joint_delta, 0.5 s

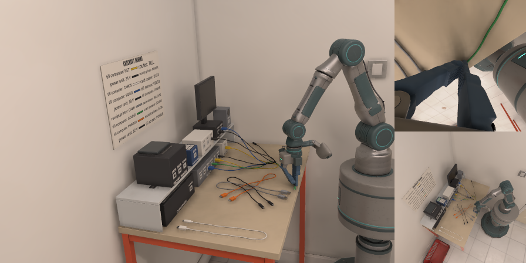R joints -41 17 130 -1 32 -90, 329 255 836, 0 -1 -100, -75 -67 0, 0. Torso joints 79. Base. Camera -34 1744 1594, 46 -83 -31, -88 -46 -8

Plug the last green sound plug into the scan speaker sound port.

R498503497504500491501 B500500500
